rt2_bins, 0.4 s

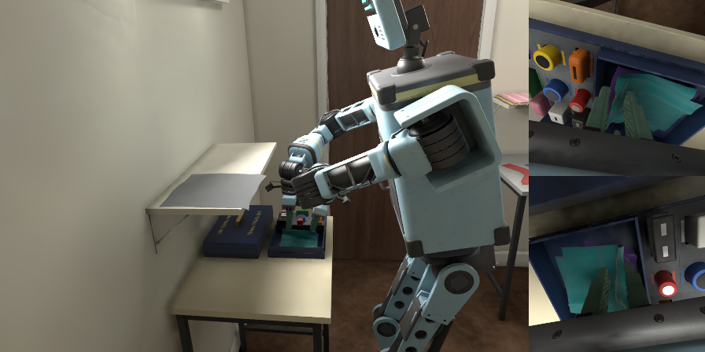R 408 -198 65, 7 11 -99, 0 -99 -12, 21. L 317 -195 64, 31 -18 -93, 6 98 -17, 20. Base. Camera 230 1091 751, 18 -92 -35, -98 -17 -8

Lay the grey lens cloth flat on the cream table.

0 127 130 148 122 119 128 207 126 130 148 125 124 128 209 128 128 128
